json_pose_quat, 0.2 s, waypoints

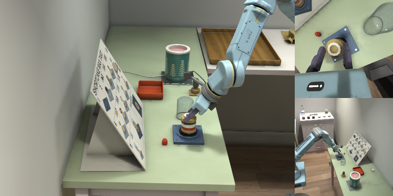R 627 185 82, 56 -19 -81, -32 -95 0, 49. Camera 753 1462 782, 1 -89 -46, -100 -2 1
{"arm": {"position": [0.627, 0.185, 0.082], "rotation": [0.050, 0.939, -0.154, 0.304], "gripper": 0.049}}

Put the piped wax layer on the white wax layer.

{"arm": {"position": [0.627, 0.186, 0.078], "gripper": 0.047}}
